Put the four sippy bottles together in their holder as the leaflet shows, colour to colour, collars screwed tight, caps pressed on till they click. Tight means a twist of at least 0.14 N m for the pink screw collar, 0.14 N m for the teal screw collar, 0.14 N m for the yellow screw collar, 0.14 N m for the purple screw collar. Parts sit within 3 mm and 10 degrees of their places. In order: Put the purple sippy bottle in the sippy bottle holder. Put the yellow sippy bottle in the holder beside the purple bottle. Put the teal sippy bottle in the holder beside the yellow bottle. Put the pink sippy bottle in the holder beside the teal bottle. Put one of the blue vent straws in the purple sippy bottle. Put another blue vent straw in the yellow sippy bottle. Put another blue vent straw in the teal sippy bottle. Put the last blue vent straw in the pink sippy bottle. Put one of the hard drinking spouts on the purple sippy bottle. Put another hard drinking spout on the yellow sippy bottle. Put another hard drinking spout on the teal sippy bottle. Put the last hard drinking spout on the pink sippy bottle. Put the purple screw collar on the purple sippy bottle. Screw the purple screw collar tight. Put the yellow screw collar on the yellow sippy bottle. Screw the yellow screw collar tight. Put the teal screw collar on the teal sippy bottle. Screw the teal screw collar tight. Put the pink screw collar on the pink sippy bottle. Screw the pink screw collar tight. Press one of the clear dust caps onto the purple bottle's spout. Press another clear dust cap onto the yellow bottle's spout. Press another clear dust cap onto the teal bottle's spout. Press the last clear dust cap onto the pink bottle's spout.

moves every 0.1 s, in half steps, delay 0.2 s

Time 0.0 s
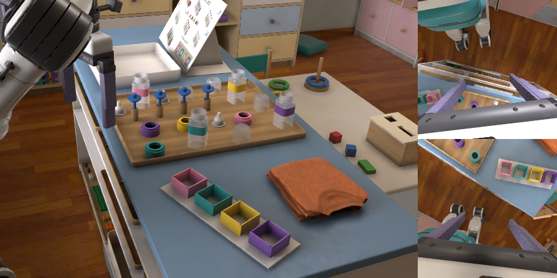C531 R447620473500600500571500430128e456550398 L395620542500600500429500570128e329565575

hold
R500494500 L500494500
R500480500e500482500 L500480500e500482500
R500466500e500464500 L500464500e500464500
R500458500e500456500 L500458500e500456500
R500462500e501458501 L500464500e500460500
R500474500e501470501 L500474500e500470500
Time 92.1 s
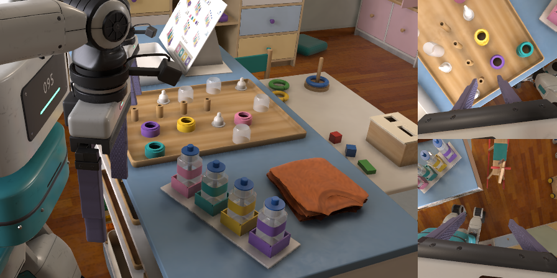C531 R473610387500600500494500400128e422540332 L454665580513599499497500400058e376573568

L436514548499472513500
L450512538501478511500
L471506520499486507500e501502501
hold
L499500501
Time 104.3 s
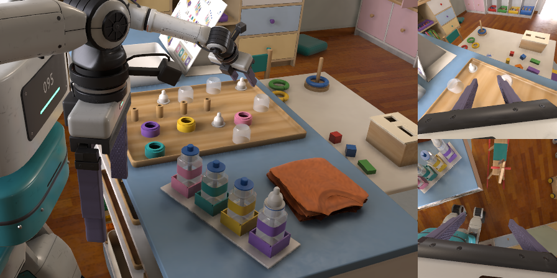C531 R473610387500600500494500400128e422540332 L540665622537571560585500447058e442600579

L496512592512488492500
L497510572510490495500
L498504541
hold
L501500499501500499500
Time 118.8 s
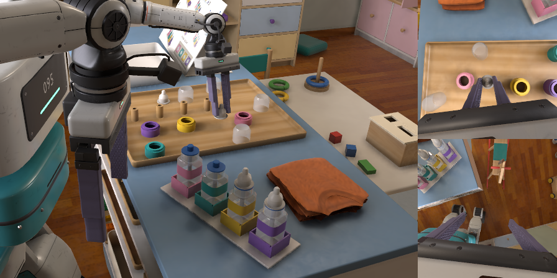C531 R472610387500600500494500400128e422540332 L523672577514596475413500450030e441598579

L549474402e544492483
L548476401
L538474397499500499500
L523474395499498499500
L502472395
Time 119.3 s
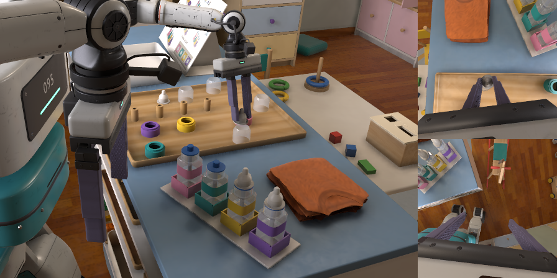C531 R473610387500600500494500400128e422540332 L535664553515596476414500449030e451597576

L482472396
L462472402
L446474407499498501500
L434474415
L427476419
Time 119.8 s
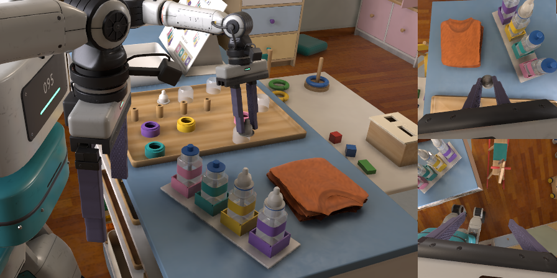C531 R473610387500600500494500400128e422540332 L534657525516596476414501448030e455596573

L423478421e492488503
L423478424e499484499
L432480432499498501500
L444484445
L470490468
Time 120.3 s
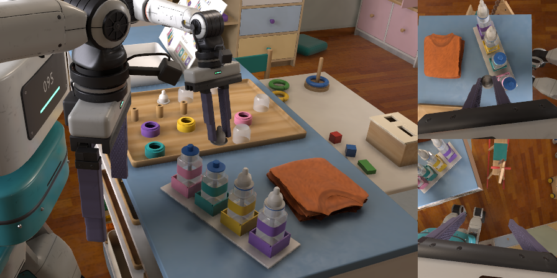C531 R473610387500600500494500400128e422539332 L515650503516596476415501447030e453593574

L491498489
hold
hold
hold
hold
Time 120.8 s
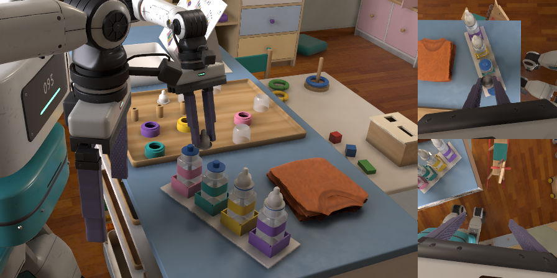C531 R473610387500600500494500400128e422540332 L507648495516596476416500446030e455592573

hold
L514500478
L529502456
L535510445
L534516450
L522520469
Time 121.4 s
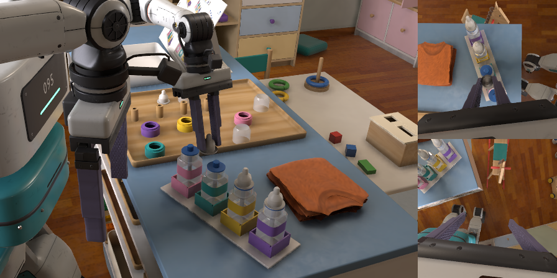C531 R473610387500600500494500400128e422540332 L511649489515596476416500446030e460592570

L509524487
L500522497
L500516500
L500508500
hold
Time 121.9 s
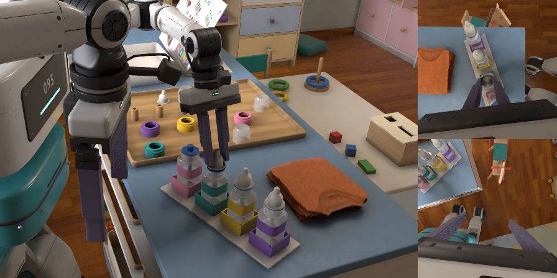C531 R473610387500600500494500400128e422540332 L515654483516596476416500446030e467594565

hold
L500500500500500500514
hold
hold
hold
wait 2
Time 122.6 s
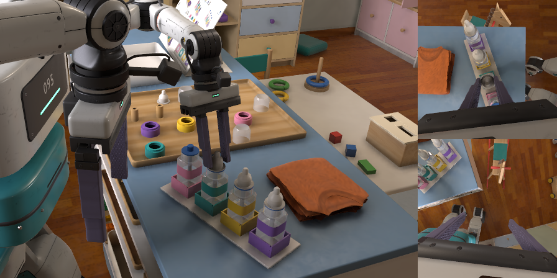C531 R473610387500600500494500400128e422540332 L515655483516596476416500446044e467594565

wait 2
L500468500
L498438506
L491438532
L481456563501500501514
L474482587
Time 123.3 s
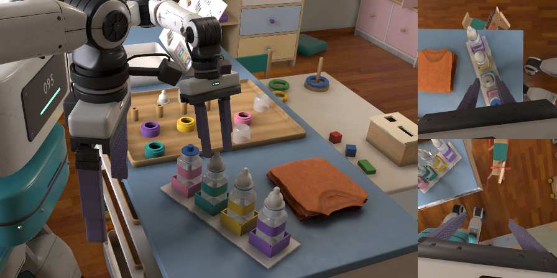C531 R473610387500600500494500400128e422540332 L515647484516596475416500446044e467592565

L469506598
L468518603
L468522603
L468522603500500500500
L466522601
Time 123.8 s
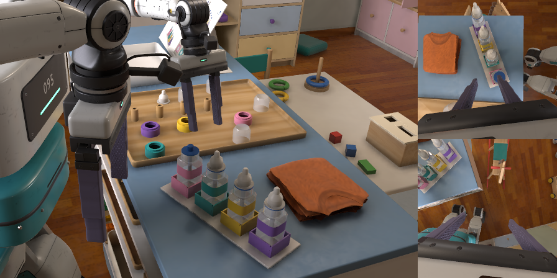C531 R473610387500600500494500400128e422540332 L507645509516596476416500446058e447593577

L468522603
L468522603
L468522603
Re501500499 L468522603501498501500e431504500
L468522603
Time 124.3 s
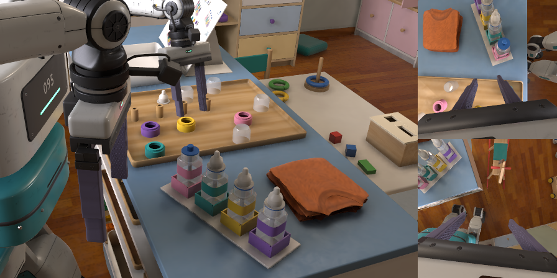C531 R473610387500600500494500400128e422540332 L498651537516596475416500446058e421594583

L469520601
L468522603
L468522603
L468520603e471502496
L468520603e480504498
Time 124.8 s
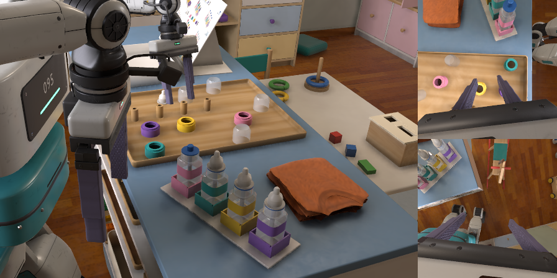C531 R473610387500600500494500400128e422540332 L488658568516596475416500446058e403594582

L469522604e490504499
L469522604e497502500
L469522601e503500503
L468522600e513500503
L468522603e523502504
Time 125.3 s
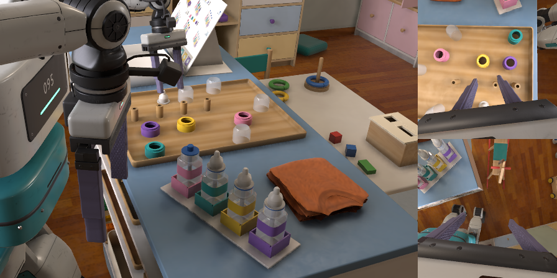C531 R473610387500600500494500400128e422540332 L481663593516596475416500446058e400595582

L469520601e534502506
L474518589e540500506
L480516571e541500505
L490510542e524502503
L498502514
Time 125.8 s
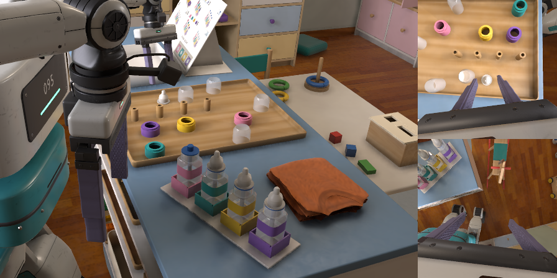C531 R473610387500600500494500400128e422540332 L472668619516595475416500446058e408595583

hold
L501500499500498500500
hold
hold
L510514482500500500488
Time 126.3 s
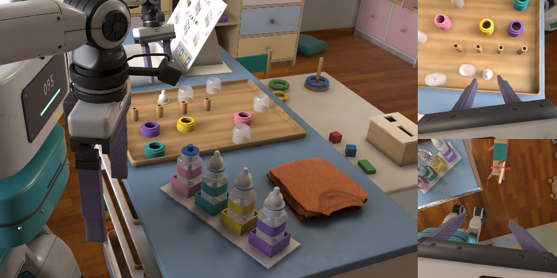C531 R473610387500600500494500400128e422540332 L471669622516596475416500445058e411595583

L521530468
L517546475
L505556491
L501552499
L500540500
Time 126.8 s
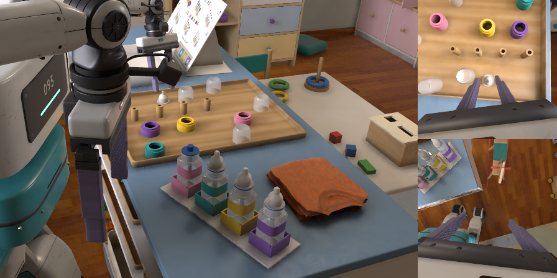C531 R473610387500600500494500400128e422540332 L474676618516596475416500445046e411595583

L500522500
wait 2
L500498500500500500460
L500500500500500500460
L500500500500500500460
hold
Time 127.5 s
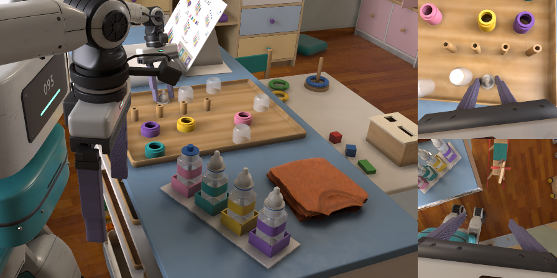C531 R473610387500600500494500400128e422540332 L474684618516596475416500445046e413596583

L500500500500500500464
hold
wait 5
L501470496
L503442487500502500500
Re500498500 L507436458500504500500e459498495
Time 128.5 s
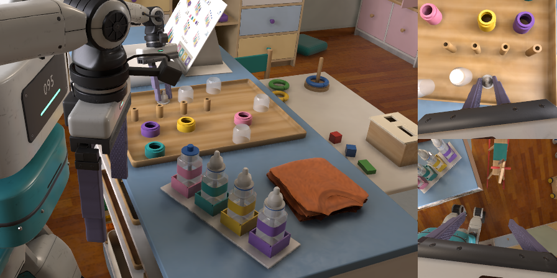C531 R473610387500600500494500400128e422540332 L474683617516596475416500445030e412595583

L513444428500506500500e454500494
L517456411500506500500e457500494
L517468403499506501500
L519476400497506500500
L521478398497508500500
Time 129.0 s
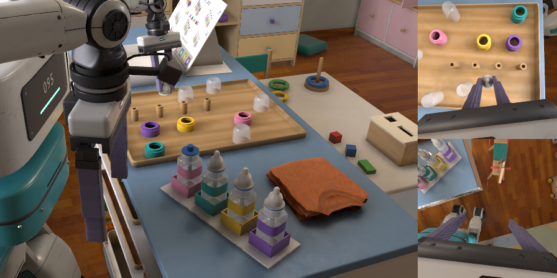C531 R473610387500600500494500400128e422540332 L477669604515596476414501448030e403595582

L521478398497508500500
L519478397497508500500e500502503
L518478398497508500500e509506502
L519478400497508500500e516504503
L521478398497506500500
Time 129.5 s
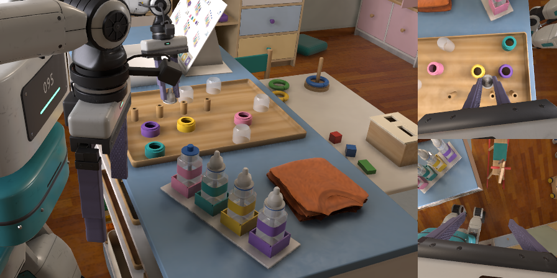C531 R473610387500600500494500400128e422540332 L482663577514596475411501454030e399594581

L521478398497506500500
L519478400497508500500
L519476400499508499500
L519478400500508500500
L519478400499508501500
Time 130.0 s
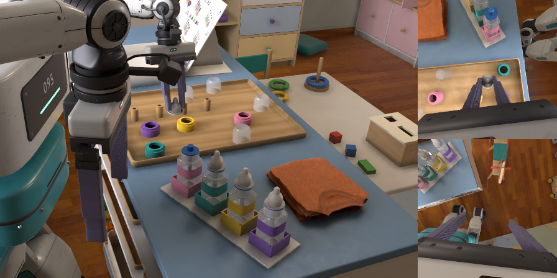C531 R473610387500600500494500400128e422540332 L488656549512596474408500460030e406594583

L519478400497506500500
L520478402499506499500
L518480414499506499500
L513484431497506500500
L506492460
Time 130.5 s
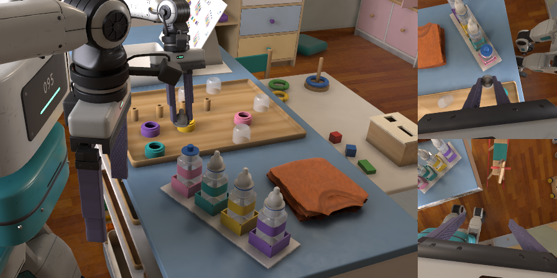C531 R473610387500600500494500400128e422540332 L493650522510596473406500466030e425594583

hold
hold
hold
hold
hold
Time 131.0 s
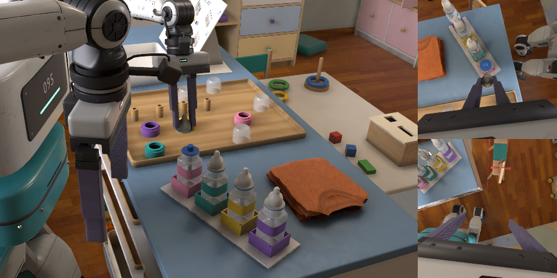C531 R473610387500600500494500400128e422540332 L495648512509595472405500468030e433594582

hold
L508500475
Re501500501 L517502451e553494485
L521510441
L521516446
L512522465
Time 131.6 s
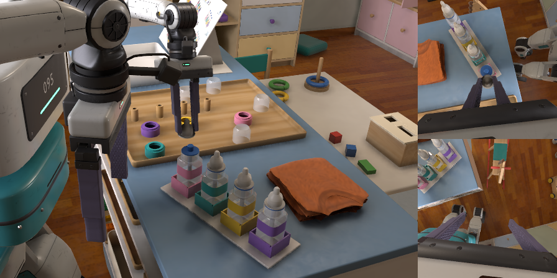C531 R473610387500600500494500400128e422540332 L497649506509596472405499468030e439593580

L505524486
L501522496
L500516500
hold
hold
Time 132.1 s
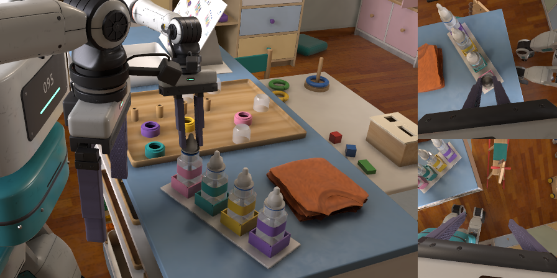C531 R473610387500600500494500400128e422540332 L500655499509595472405500468030e447594577

L500500500
hold
L500500500500500500514
hold
hold
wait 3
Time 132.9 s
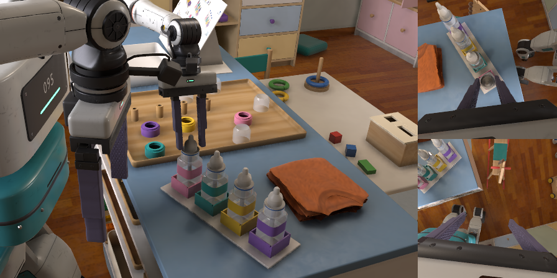C531 R473610387500600500494500400128e422540332 L500655499509595472405500468044e447594577

L500472500
L499444504
L487444526504492501500
L475464553509486502524
L463496572507480504500
L458524583509476505500
